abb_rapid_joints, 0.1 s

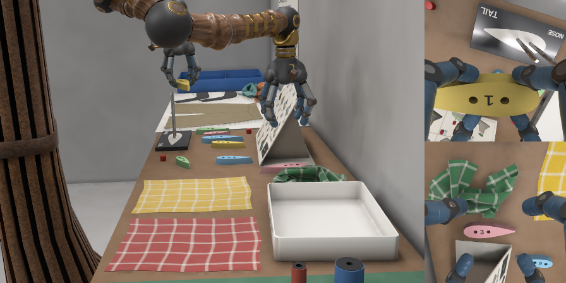R joints 63 45 -88 92 45 -93 -92, 650 -339 209, 0 0 -100, -50 87 0, 100, tips 0 -60 179, 60 0 179, 0 60 179, -60 0 179. L joints 70 63 -115 124 54 -86 13, 484 247 262, 1 -1 -100, -67 74 -1, 66, tips 0 43 178, 43 1 178, -2 -43 177, -44 -1 178. Torso joints 638. Base. Camera 3 -1629 522, 29 92 -26, 95 -31 -4
T_ROB_R: MoveAbsJ [62.6,45.2,-87.9,92.0,45.3,-92.5,-92.4], vmax, fine, tool0;
T_ROB_R: g_MoveTo 100.0;
T_ROB_R: Set_thumb [0.0,-60.1,178.7];
T_ROB_R: Set_index [59.5,0.0,178.8];
T_ROB_R: Set_middle [0.0,59.6,178.8];
T_ROB_R: Set_ring [-59.5,0.0,178.8];
T_ROB_L: MoveAbsJ [69.5,63.0,-115.2,123.7,53.7,-85.7,13.4], vmax, fine, tool0;
T_ROB_L: g_MoveTo 66.4;
T_ROB_L: Set_thumb [0.0,43.1,177.6];
T_ROB_L: Set_index [43.2,1.2,177.6];
T_ROB_L: Set_middle [-1.9,-42.8,177.5];
T_ROB_L: Set_ring [-44.2,-0.9,177.8];
Set_torso [638.5];
Set_base [0.0,0.0,0.0];

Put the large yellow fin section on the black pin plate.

T_ROB_R: MoveAbsJ [62.5,45.3,-87.8,92.1,45.4,-92.6,-92.4], vmax, fine, tool0;
T_ROB_R: g_MoveTo 100.5;
T_ROB_R: Set_thumb [0.0,-60.7,178.6];
T_ROB_R: Set_index [60.1,0.0,178.9];
T_ROB_R: Set_middle [0.0,60.1,178.9];
T_ROB_R: Set_ring [-60.1,0.0,178.9];
T_ROB_L: MoveAbsJ [73.4,66.7,-117.1,123.8,55.8,-82.3,4.3], vmax, fine, tool0;
T_ROB_L: g_MoveTo 50.9;
T_ROB_L: Set_thumb [-1.0,30.3,172.6];
T_ROB_L: Set_index [26.2,-11.5,170.6];
T_ROB_L: Set_middle [11.0,-26.6,171.3];
T_ROB_L: Set_ring [-24.3,12.0,169.8];
Set_torso [637.6];
